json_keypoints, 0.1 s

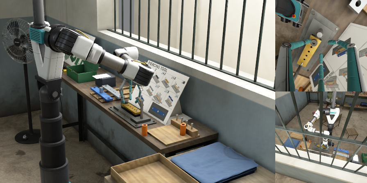R 489 -95 72, -1 -1 -100, 99 -13 -1, 67, tips 0 -48 200, 31 18 199, -31 18 199. Base. Camera -881 -1799 916, 60 72 -34, 77 -64 1
{"arm": {"points": [490.3, -93.2, 192.3, 446.1, -88.9, 72.6, 532.3, -100.3, 72.0], "thumb": [0.0, -47.7, 200.2], "index": [31.1, 17.9, 199.1], "middle": [-31.0, 18.1, 198.9]}, "base": [0.0, 0.0, 0.000]}

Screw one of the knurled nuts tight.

{"arm": {"points": [507.3, -76.8, 193.2, 468.5, -72.3, 73.1, 546.3, -83.5, 73.3], "thumb": [0.0, -33.8, 199.2], "index": [31.2, 18.1, 199.2], "middle": [-31.3, 18.3, 199.0]}, "base": [0.0, 0.3, 0.000]}
